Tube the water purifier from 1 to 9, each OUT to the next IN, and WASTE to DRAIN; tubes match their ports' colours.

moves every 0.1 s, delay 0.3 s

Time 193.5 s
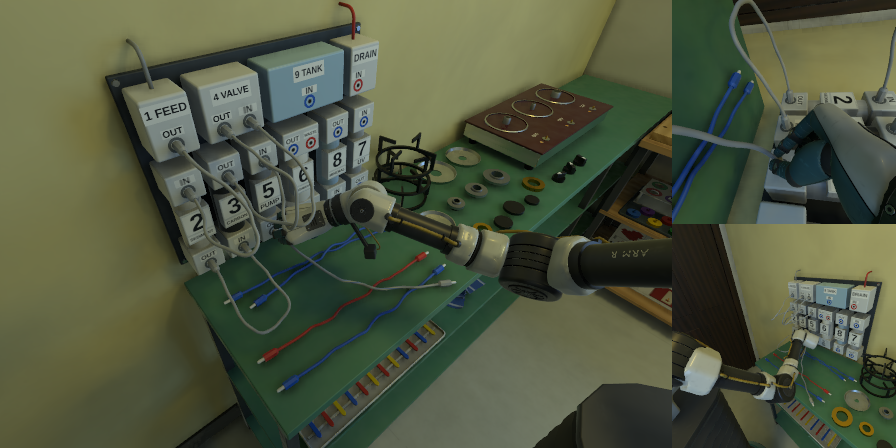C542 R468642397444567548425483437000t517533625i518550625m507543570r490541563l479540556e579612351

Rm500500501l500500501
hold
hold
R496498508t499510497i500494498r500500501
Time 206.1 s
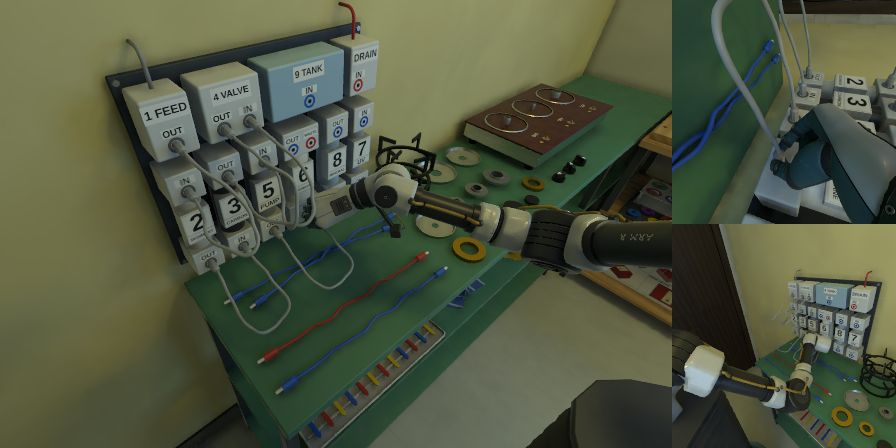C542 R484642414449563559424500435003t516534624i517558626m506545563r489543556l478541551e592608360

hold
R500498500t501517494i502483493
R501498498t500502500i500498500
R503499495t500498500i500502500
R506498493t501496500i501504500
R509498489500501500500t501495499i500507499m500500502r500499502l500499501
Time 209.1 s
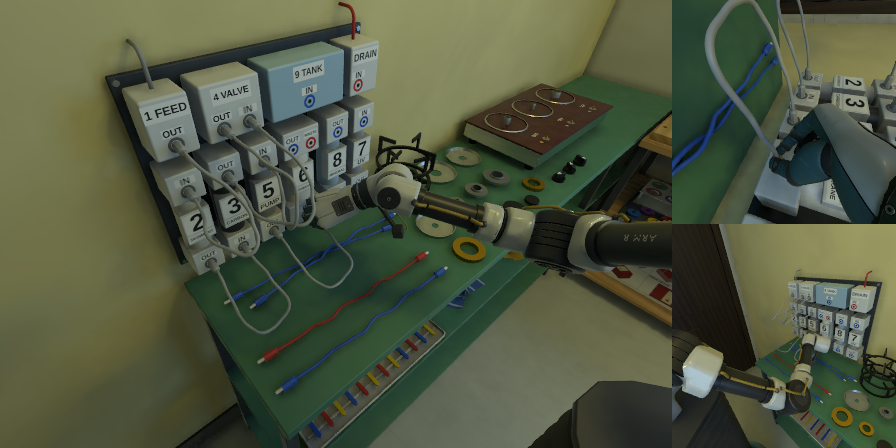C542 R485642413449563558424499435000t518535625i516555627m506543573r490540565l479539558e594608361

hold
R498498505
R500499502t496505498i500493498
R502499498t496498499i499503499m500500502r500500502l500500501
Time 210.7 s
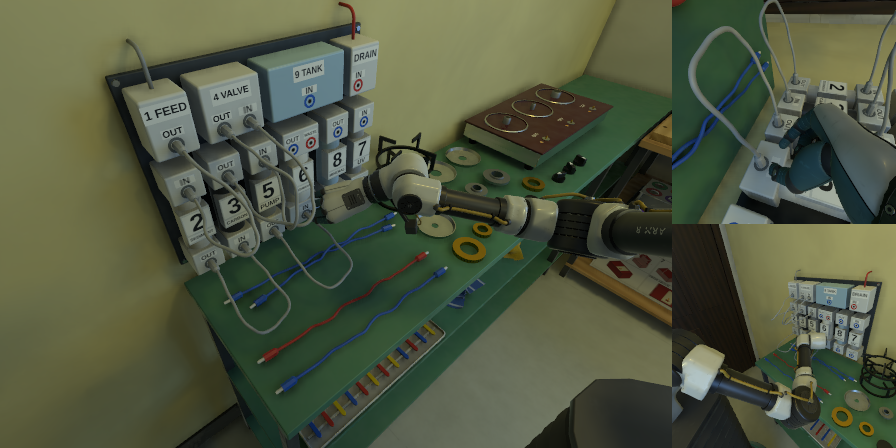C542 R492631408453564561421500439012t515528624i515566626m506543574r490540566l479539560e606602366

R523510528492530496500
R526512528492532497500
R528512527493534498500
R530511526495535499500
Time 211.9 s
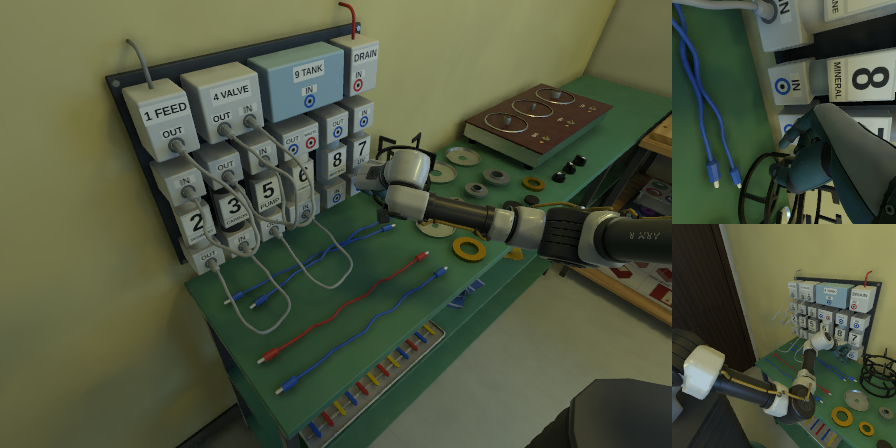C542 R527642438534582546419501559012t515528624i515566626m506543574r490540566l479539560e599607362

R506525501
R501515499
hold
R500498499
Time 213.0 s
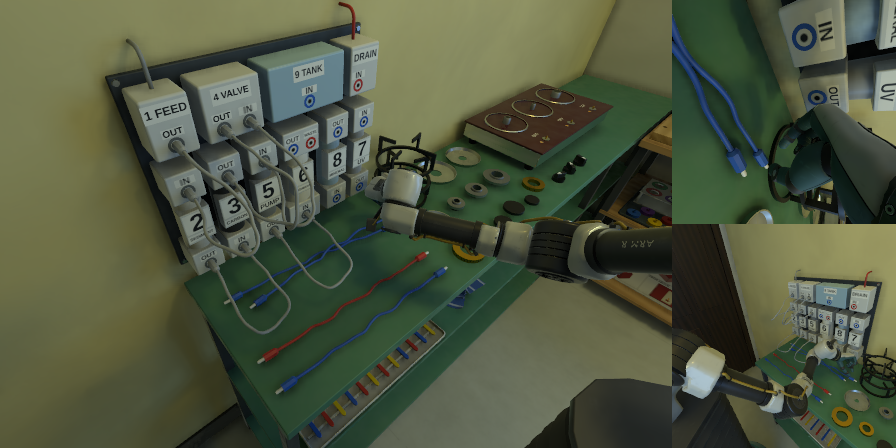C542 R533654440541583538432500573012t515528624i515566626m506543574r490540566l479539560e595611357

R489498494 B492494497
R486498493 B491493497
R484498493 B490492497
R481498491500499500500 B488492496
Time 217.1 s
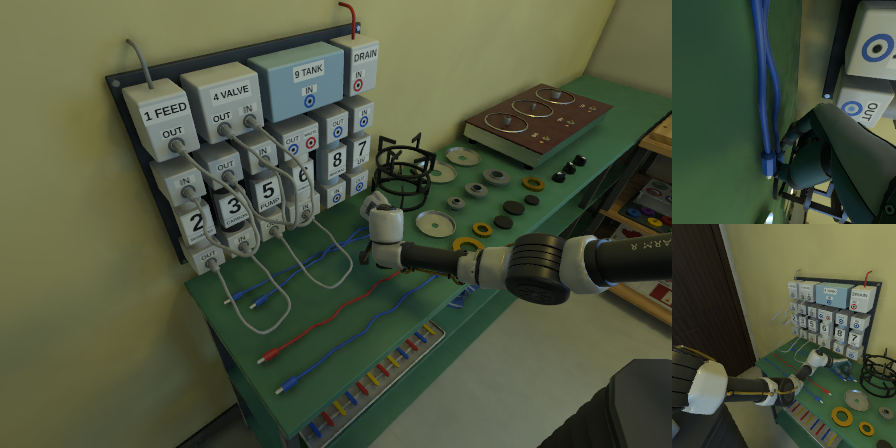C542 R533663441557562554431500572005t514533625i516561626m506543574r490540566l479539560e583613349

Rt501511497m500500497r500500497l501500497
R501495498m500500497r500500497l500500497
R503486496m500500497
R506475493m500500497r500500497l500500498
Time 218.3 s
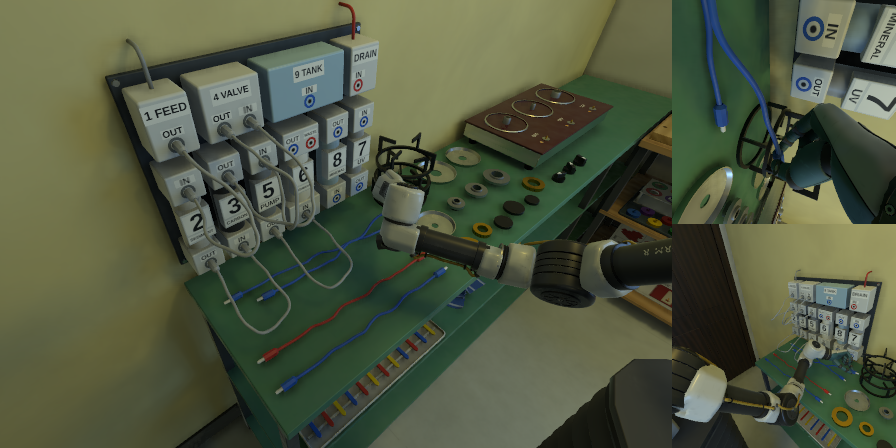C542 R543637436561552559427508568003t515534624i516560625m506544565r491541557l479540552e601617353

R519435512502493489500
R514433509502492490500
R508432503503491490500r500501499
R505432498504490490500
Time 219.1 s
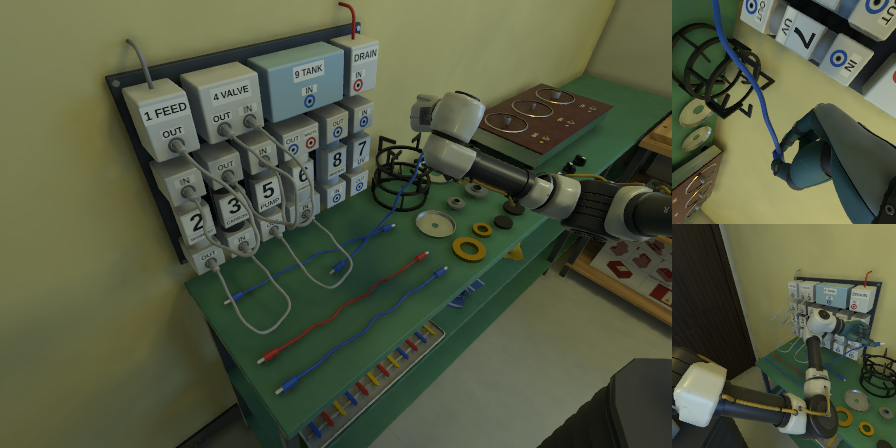C542 R558586442559527576420529552003t515534624i516560625m506545563r490542556l478541551e615597376

R487457483495481490500
R475480487487477491500
R465510494481475492500
R457531498478474494500
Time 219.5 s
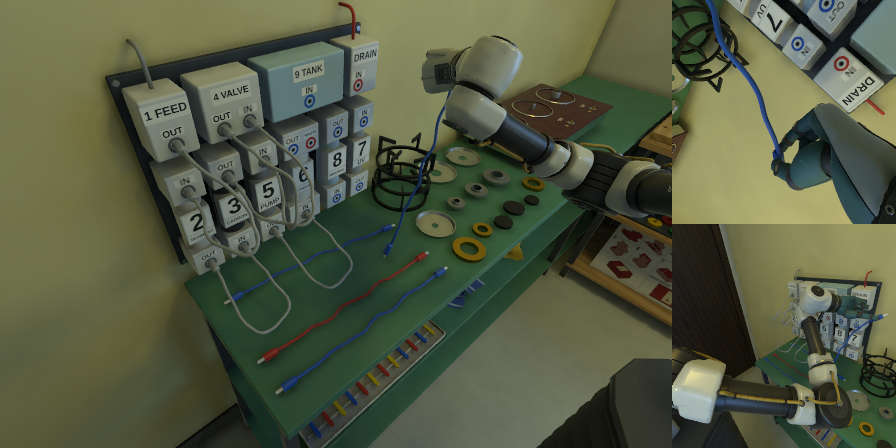C542 R556560437546516587416539538003t515534624i516560625m506545563r490542556l478541551e613588381

R454542497477474497500
R454542492478474500500
R454539484479475504500
R453535478480476507500
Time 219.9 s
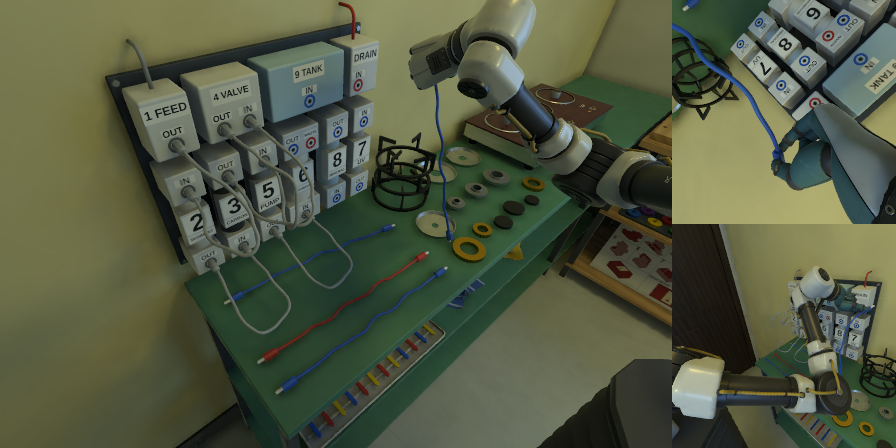C542 R541567435517536592415553495003t515534624i516560625m506545563r490542556l478541551e607586381

R453531471482480510500
R453527465484483512500
R454522460485487514500
R454517457486490515500
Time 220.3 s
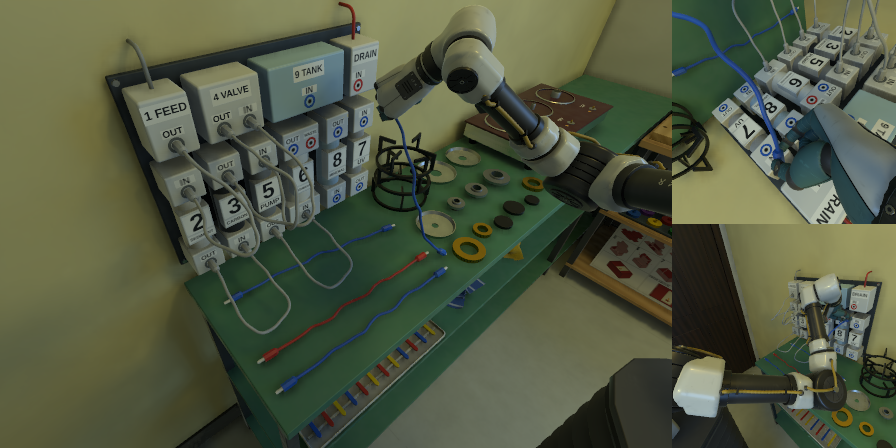C542 R521583427485561578422541453003t515534624i516560625m506545563r490542556l478541551e603589379

R456512459488493514500
R458508466490495513500
R461504480493497510500
R467501495496499507500
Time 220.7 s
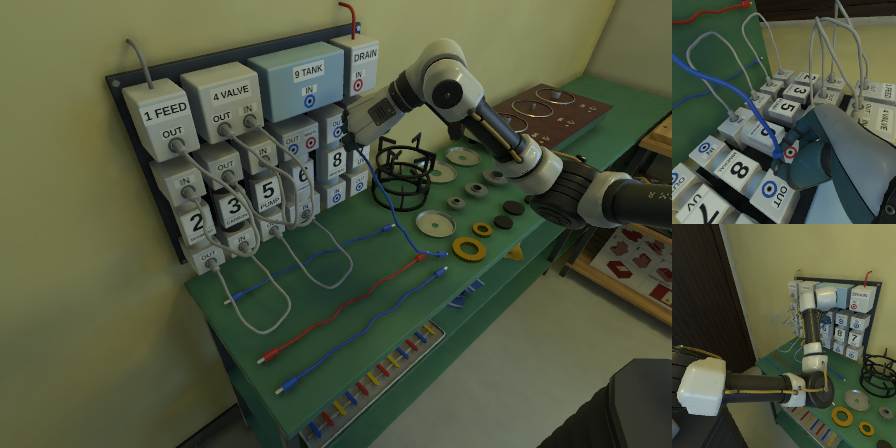C542 R501593410461570560427516434003t515534624i516560625m506545563r490542556l478541551e596597372

R476499507
R485498512499500501500
R494498508
hold
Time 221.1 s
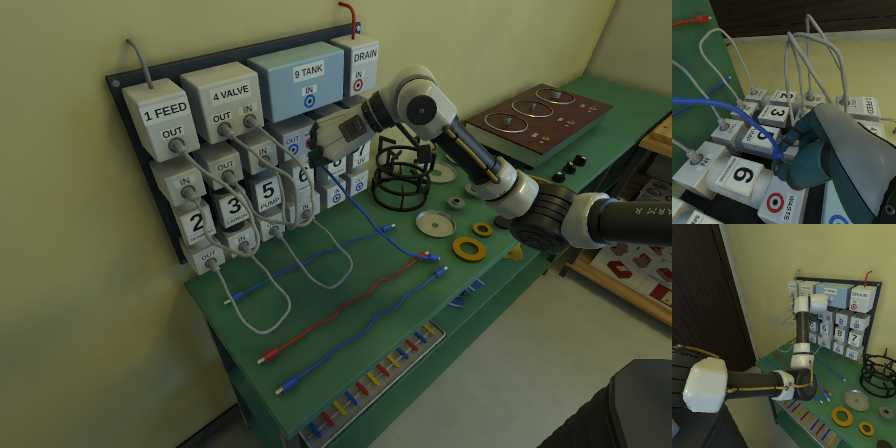C542 R486595404450570552428500430003t515534624i516559625m506545563r490542556l478541551e584599365

hold
hold
hold
R500498499
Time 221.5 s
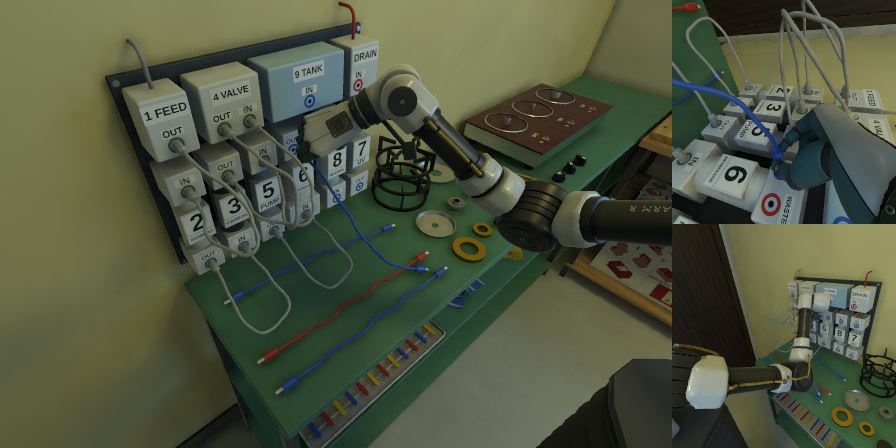C542 R483595407450570551428500430003t515534624i516559625m506545563r490542556l478541551e582597365

R498498502502500501500
R496498505503501502500
R495498506
R496498505
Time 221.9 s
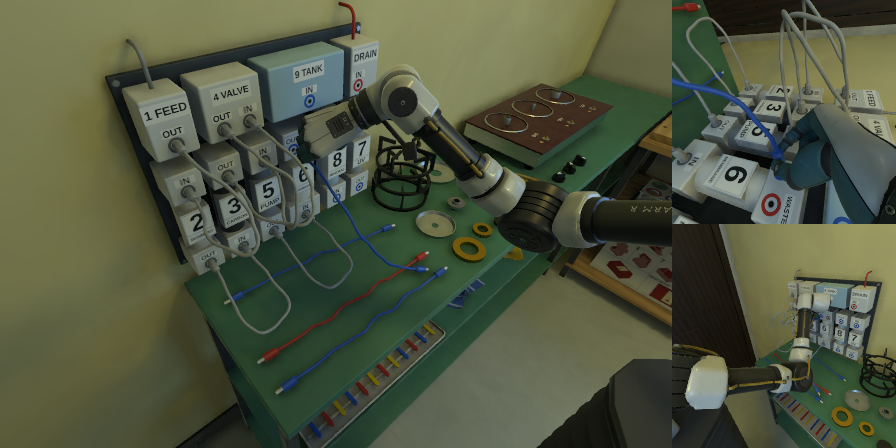C542 R482595407450569552428500430003t515534624i516559625m506545563r490542556l478541551e582597365

R497497503
hold
hold
R501498499
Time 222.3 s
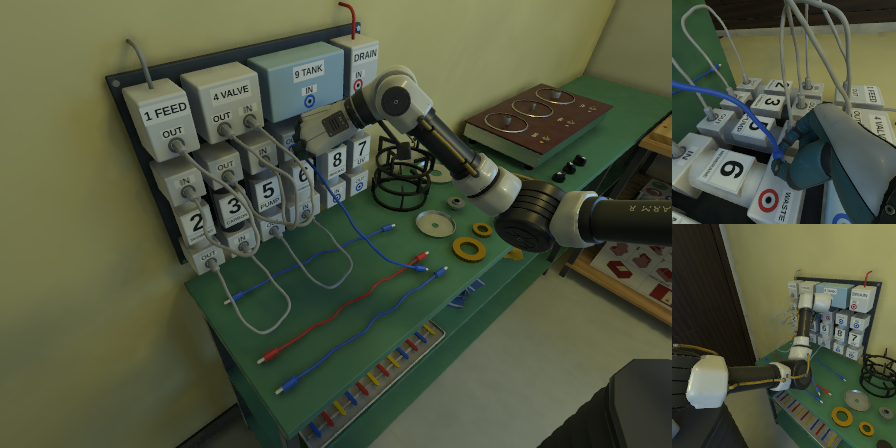C542 R480595409449568553428500431003t515534624i516559625m506545563r490542556l478541551e580596364

hold
hold
R499498501t502521492i504480492r500500501
R497498504t502527489i505474488
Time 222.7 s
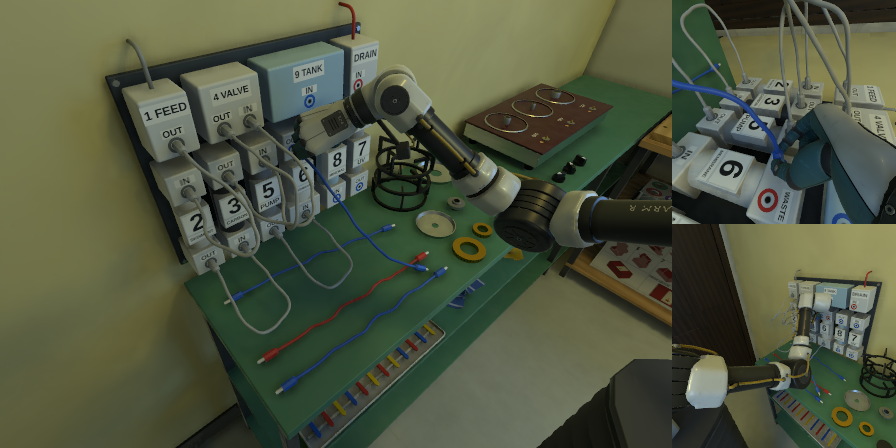C542 R480595409449568553428500431003t515534624i516559625m506545563r490542556l478541551e580596364

R496498505t502527488i504473487r500501500
R495498506
hold
Rt502526489
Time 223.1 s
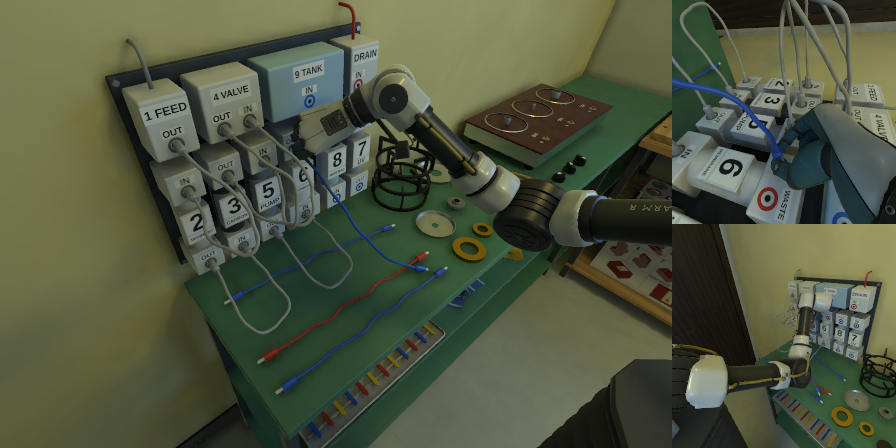C542 R480595410449568553428500431002t516535623i517559625m506545563r490542556l478541551e579596364

hold
hold
R499499500t501514496i501485495
R501500498t500500499i500499500
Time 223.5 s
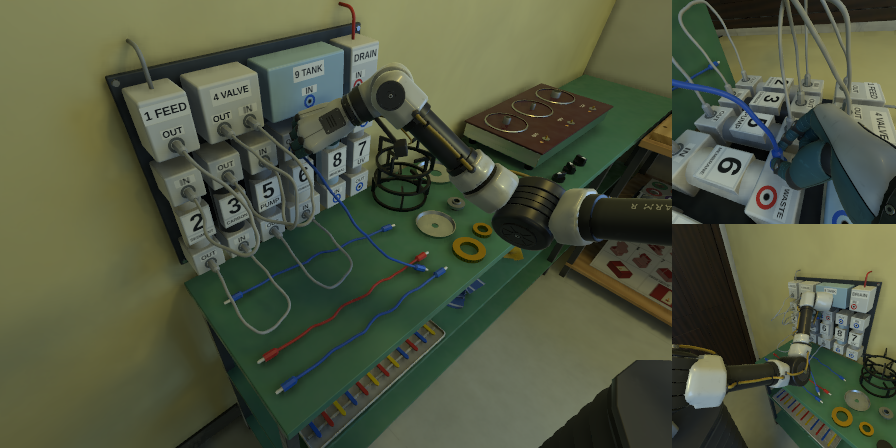C542 R479595411449568553428500431002t516536623i518559625m506545563r490543556l478541551e578595364

R503500495500502501500t500498500i500502500
R506499491500503500500t500496500i500504500
R509498487500504500500
R510498486500504500500
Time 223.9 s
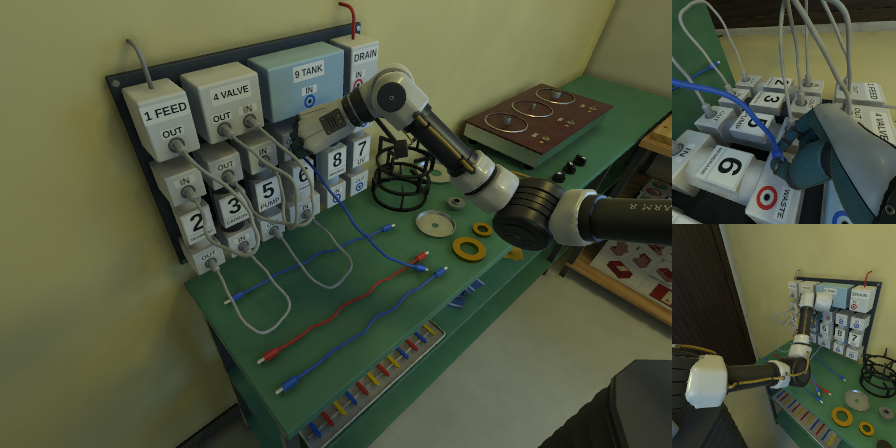C542 R480595411450568554427500432005t516533624i518561626m506545563r490543556l478541551e579596364

R507498490t500498500i499501500m500499503r500498502l500499501
Rm500499506r500498504l500499503
Rt499498501i498501500r500497504l501497504
Rm500500506r500499506l501499505
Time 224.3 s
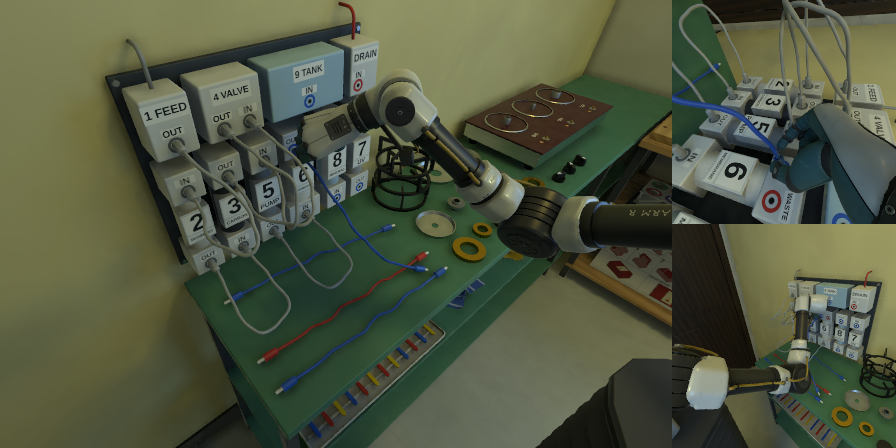C542 R483595407452567556424500435009t516531624i517564626m506545563r490543557l478541551e582600363

Rm500500505
R501498498t500505500i500495500m500500505r500500505l500500504
R501500498500501500500t500506500
Ri500494500
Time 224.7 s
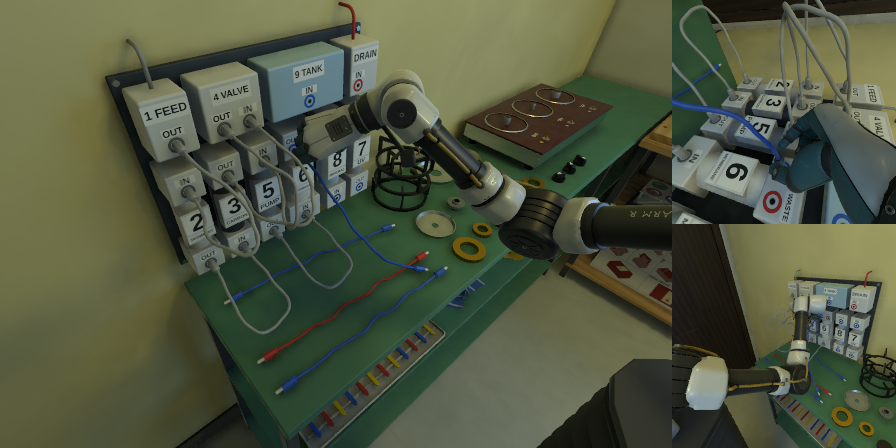C542 R483595407452568556424500435011t515529625i516565626m507544571r490540563l479539557e582600363

R500500499t500505500i500494500
Rt500505500i501494500
R500498499t500505500i501494500
R499497500t500505500i501494499
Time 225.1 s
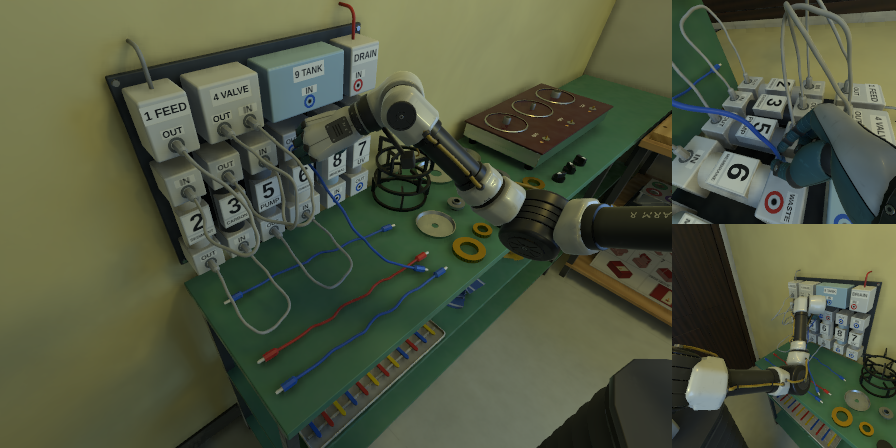C542 R483596407453568556423500436003t515534625i516560626m507544574r490540566l478539559e582600363

R498497502t500506500i501493499
R496497505t499508499i500497499
R495496507t501519493i503481493m500500499r500500499
R493496510t503534483i507465482m500500497r500500497l501501498
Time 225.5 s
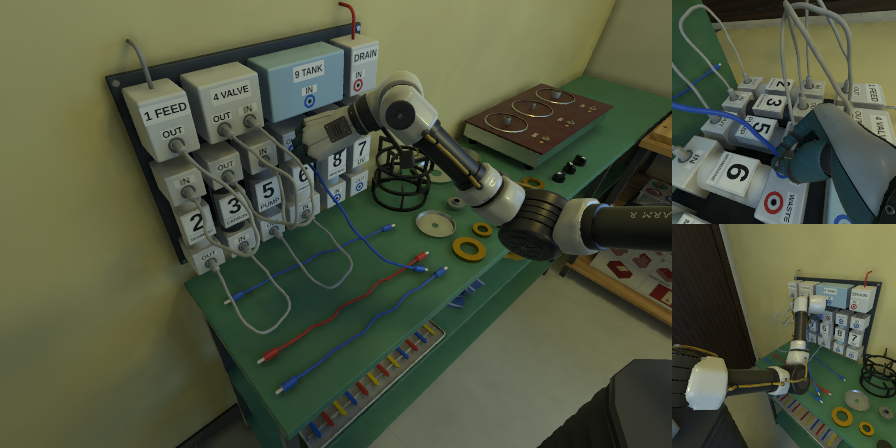C542 R483596407453568556423500436000t515537625i516555626m507544574r490540566l478539559e582600363

R492496512t503537479i508460477
R491497513t502533483i506466482m500500497r500500497l501501497
R490497514t501529487i505471486m500500497r500500497
R492498512t501524490i504476489m500500497l500500498
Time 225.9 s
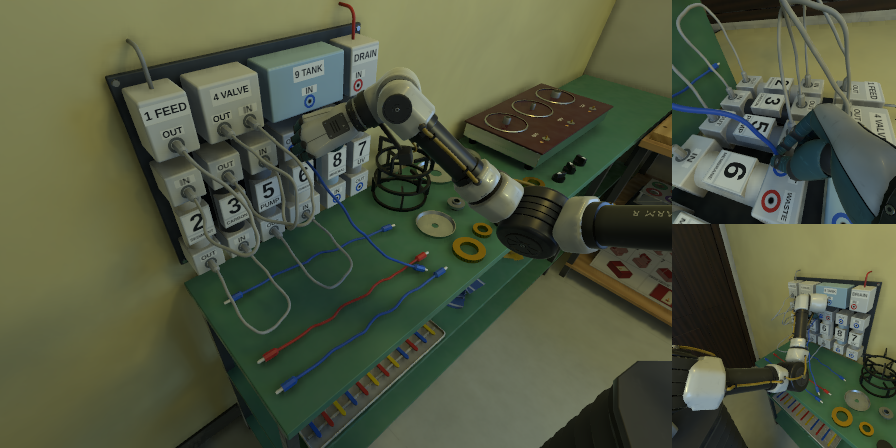C542 R482595408453569556423500436000t517539625i517555626m507544572r490540564l479540558e579598363

Rt499519493i502481493m500500497r500501498l500500498
Rt499513496i501487496m500500499l500500499
Rt498511496i500489496m500500501r500501501l500500501
Rm500500502
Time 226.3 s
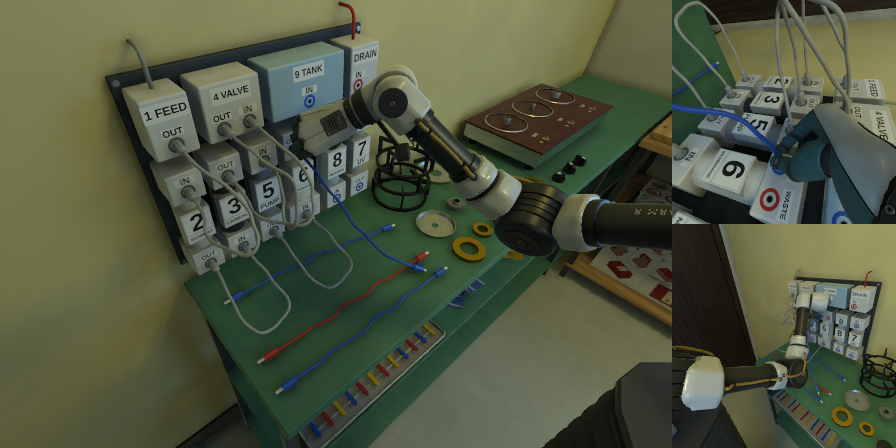C542 R481595409453569555424500435000t517538625i517555626m507544568r490540561l479540555e578597363

Rm500500502r500500502
R494499511
hold
hold
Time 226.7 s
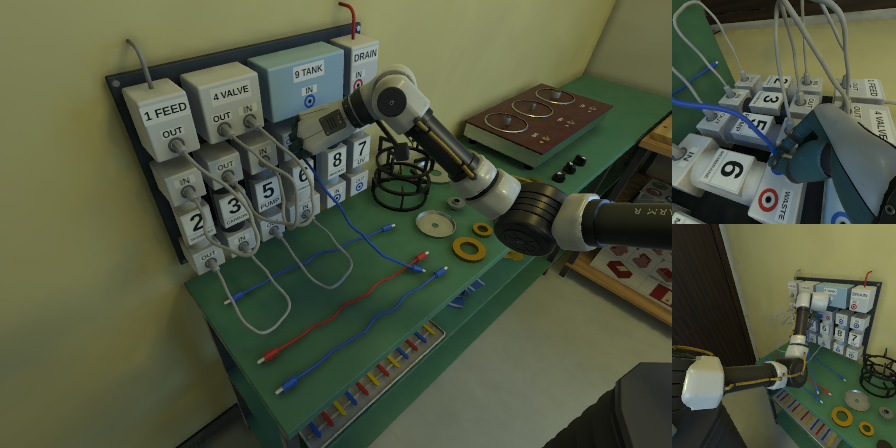C542 R480594409453569555424500435000t520537625i517553626m507544569r490541562l478540556e577596362

R497500508t496512497m500500501l501500501
R499500505t496507498i500496498m500500502r500500501
R501500501t495497499i498506500m500500503r500500502l500500502
R503500498t495492499i498511499m500500504
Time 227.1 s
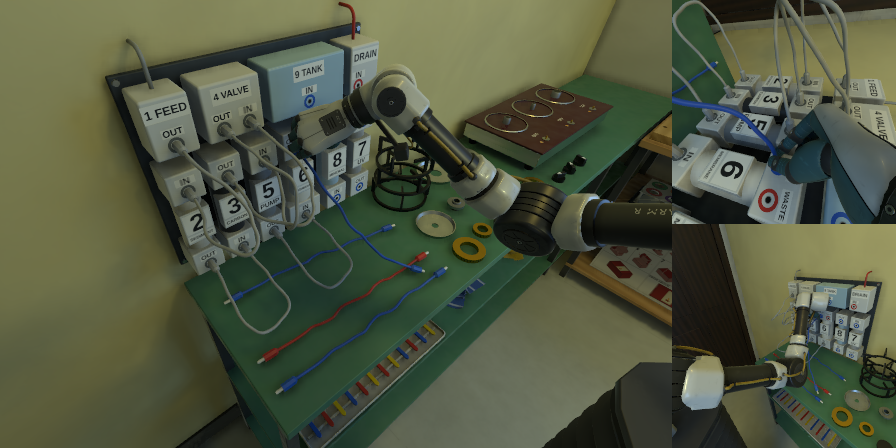C542 R480594409453569555424500436000t520537625i517553626m507544570r490541562l479540556e578596362

R503499497t495491499i498513499r500500502l500500502
R503496495i499512497
R505487491t500497500i500506499
R508481489i500501500r500499501l500499501
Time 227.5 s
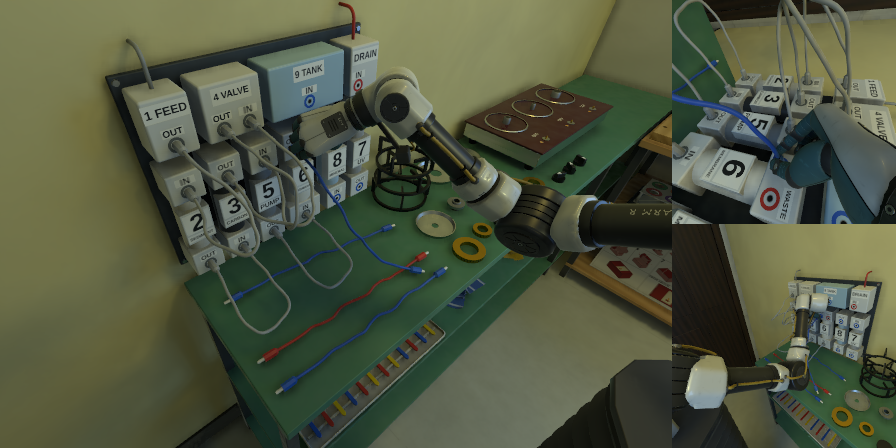C542 R481595409453568556423500436007t515531624i515561626m507544574r490541564l478540558e580598363

R509477488
R509478489500501500500
R513480490498505499500
R518486490495510498500
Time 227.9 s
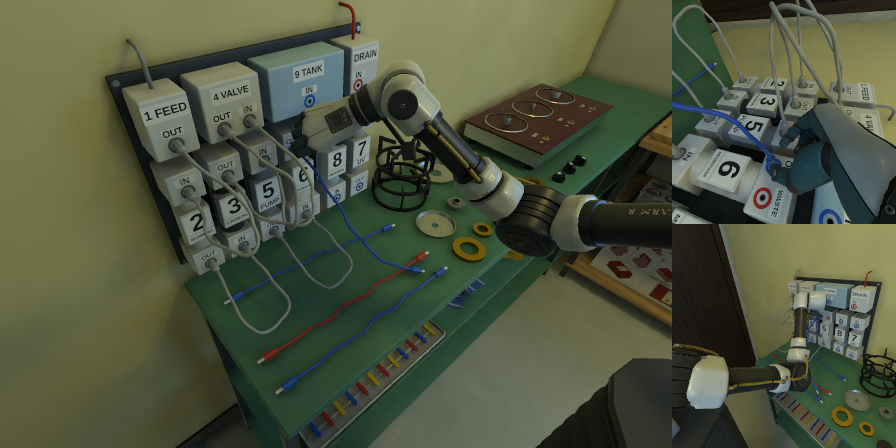C542 R483590406453568557423500436013t515528624i515567625m507544575r490540566l479539559e581598363

R523498492492517498500
R526510494490524498500
R529520496488529499500
R531526496487532500500
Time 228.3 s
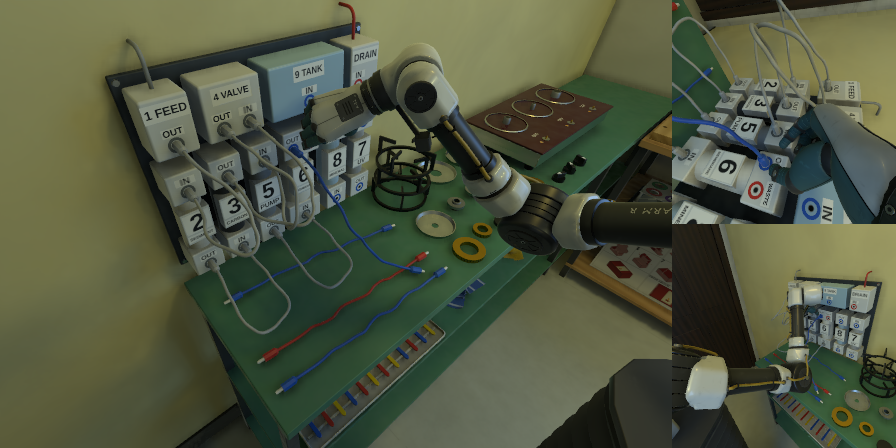C542 R491585402462572558415498447013t515528624i515566625m507544575r490540566l478539560e583599364

R533530496487533502500
R535531496487534502500
R535532496487534503500
R535533495487534503500
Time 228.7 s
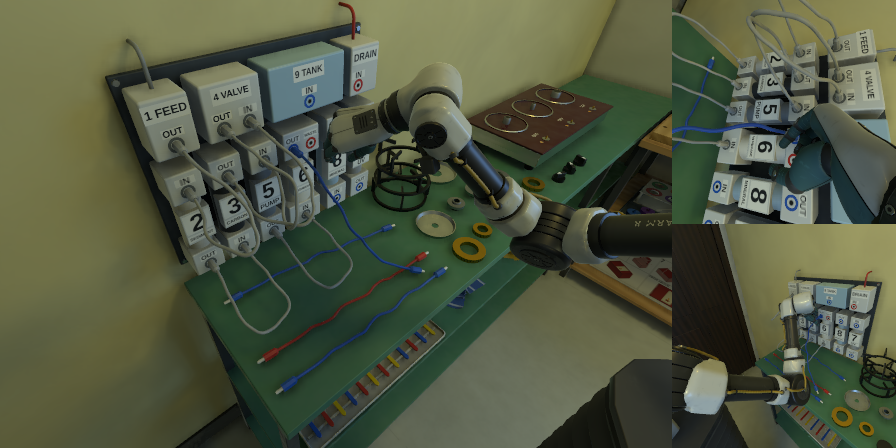C542 R504596402487583555401492488013t515528624i515566625m507544575r490540566l478539560e591608360

R535535495488534503500
R535533495488534503500
R534533494489534504500
R535533493490535504500
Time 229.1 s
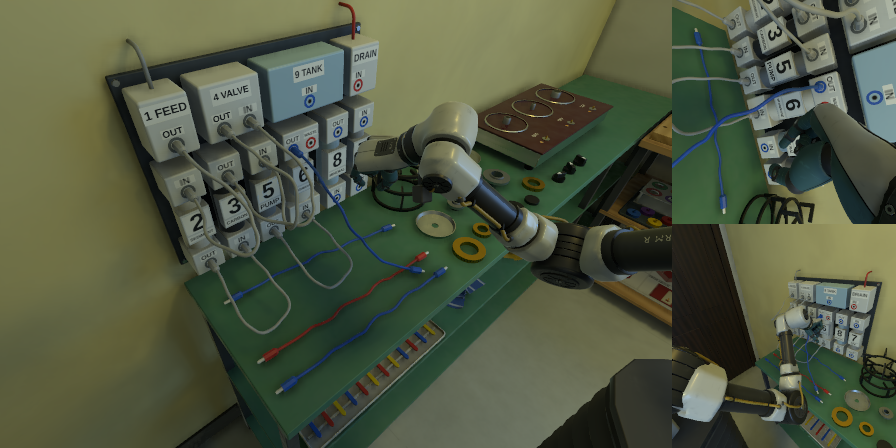C542 R517609400504590543405490531013t515528624i515566625m507544575r490540566l478539560e598613357

R534533492491535504500
R533532492492535504500
R533533492493535503500
R531534492494534503500
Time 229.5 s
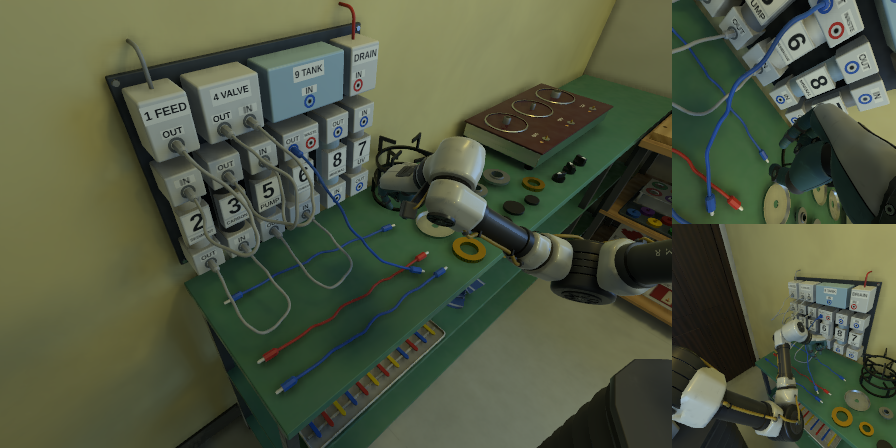C542 R532623398515596523431494572013t515528624i515566625m507544575r490540566l478539560e607619353

R524537493496529503500
R516539494498523502500
R506537495499513500500
R498529496500505500500
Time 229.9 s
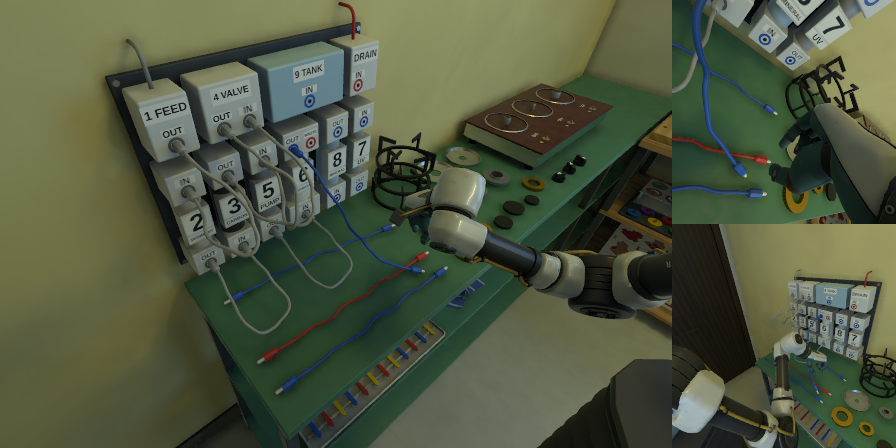C542 R545637395517598505473499596013t515528624i515566625m507544575r490540566l478539560e613623348

R496516498
hold
R500499499
hold
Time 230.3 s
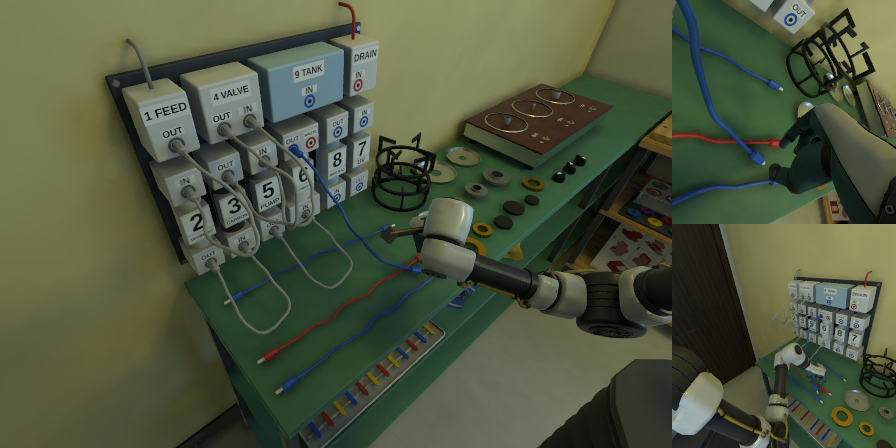C542 R547652393516599501489501599013t515528624i515566625m507544575r490540566l478539560e614626341

hold
R498501499501498495500
R495504498502496489500
R493507497502494486500
